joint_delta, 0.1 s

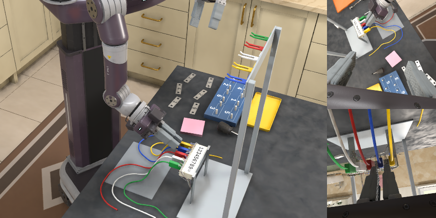R joints -2 61 55 62 -30 -60 2, 547 -65 934, 74 45 -50, -52 86 0, 12. L joints 17 1 33 129 82 35 -13, 367 156 1180, 31 -51 -80, -92 6 -39, 94. Torso joints 915. Camera 1321 -688 1869, -62 46 -63, 57 82 4

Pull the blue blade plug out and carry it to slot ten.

R497506496494502504502500
